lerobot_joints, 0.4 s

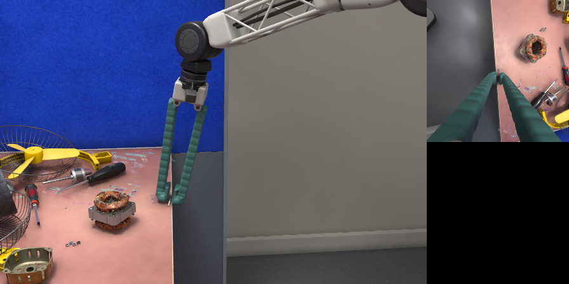R joints -9 37 75 6 57 63, 1074 201 772, 17 11 -98, 81 55 20, 10. Torso joints 171. Camera 246 1014 1363, 60 -71 -36, -77 -64 0
{"j1.pos": -9.3, "j2.pos": 37.4, "j3.pos": 75.0, "j4.pos": 5.6, "j5.pos": 57.3, "j6.pos": 62.7, "grip.pos": 5, "t1.pos": 170.8}

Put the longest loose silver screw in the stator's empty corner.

{"j1.pos": -6.6, "j2.pos": 30.2, "j3.pos": 94.5, "j4.pos": 22.6, "j5.pos": 30.8, "j6.pos": 49.3, "grip.pos": 5, "t1.pos": 170.1}
